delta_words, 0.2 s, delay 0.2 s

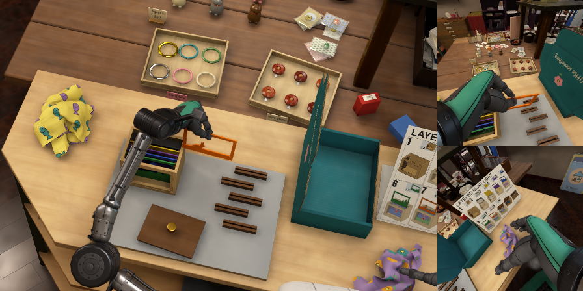R 575 1395 613, -39 65 65, 92 31 24, 96, tips 15 -12 123, 21 106 124, 4 106 125, -13 107 122, -28 104 102. L 101 1435 974, 56 83 -7, -12 0 -99, 0, tips 15 -37 125, 17 -51 125, 7 -43 67, -10 -41 60, -21 -41 54. Base. Camera 1694, 7 84 54, 100 -9 0

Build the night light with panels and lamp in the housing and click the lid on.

R right 0 L left 101 down 9 near 10 tipleft 2t500492498i500503499m500500501r500500500l500500500 B500500500
